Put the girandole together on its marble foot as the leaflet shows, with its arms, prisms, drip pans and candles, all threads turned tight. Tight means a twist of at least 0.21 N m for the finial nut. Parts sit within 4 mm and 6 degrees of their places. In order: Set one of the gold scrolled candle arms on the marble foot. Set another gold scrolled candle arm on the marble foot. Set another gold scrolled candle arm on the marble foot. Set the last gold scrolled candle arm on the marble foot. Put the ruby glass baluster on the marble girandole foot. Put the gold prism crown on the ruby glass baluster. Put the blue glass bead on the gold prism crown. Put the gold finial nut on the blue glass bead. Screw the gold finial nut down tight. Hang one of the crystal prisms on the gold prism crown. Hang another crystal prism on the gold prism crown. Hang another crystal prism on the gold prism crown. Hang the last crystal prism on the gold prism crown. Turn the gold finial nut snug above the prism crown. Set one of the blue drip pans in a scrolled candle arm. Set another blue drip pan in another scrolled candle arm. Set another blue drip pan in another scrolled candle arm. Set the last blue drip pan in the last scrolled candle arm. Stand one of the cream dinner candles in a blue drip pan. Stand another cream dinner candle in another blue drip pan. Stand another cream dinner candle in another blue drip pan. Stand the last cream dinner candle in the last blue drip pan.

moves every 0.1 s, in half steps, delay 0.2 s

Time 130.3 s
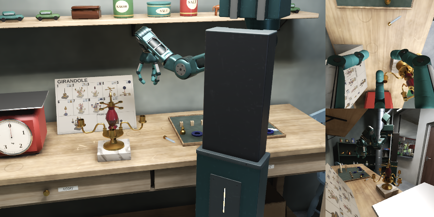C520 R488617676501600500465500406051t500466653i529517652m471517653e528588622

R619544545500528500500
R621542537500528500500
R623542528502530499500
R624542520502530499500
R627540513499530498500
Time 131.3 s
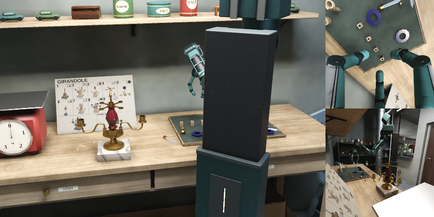C520 R553639691499600500421499438051t500466653i529517652m471517653e563614628

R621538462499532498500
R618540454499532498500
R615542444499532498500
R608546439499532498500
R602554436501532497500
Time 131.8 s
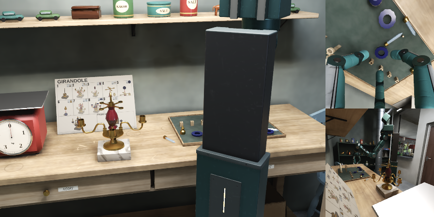C520 R585650682499600500407499463051t500466653i529517652m471517653e580624619

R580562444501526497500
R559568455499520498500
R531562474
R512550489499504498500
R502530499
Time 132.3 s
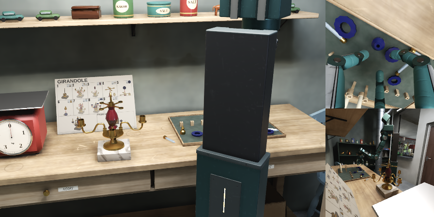C520 R610667666500600500401500489051t500466653i529517652m471517653e590633603

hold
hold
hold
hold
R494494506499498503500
